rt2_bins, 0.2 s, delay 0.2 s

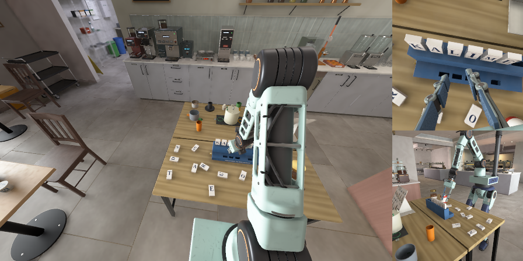R 531 -30 137, 44 -2 -90, 36 -91 20, 39. Base. Camera 0 145 822, 70 9 -71, 13 -99 0

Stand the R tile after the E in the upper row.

0 122 147 121 114 150 140 183 128 128 128
